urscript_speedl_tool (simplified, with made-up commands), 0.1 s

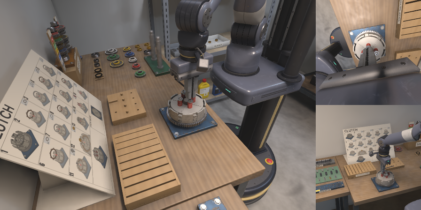R 73 340 468, 0 100 -1, -90 -1 -43, 4. Base. Camera 1344, -5 63 78, 100 8 0

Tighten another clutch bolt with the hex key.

speedl(in_tool([0.000, 0.000, 0.000, -0.01, -0.02, 2.25]), a=5)
rq_move(254)
set_base([0.000, 0.000, 0.00])
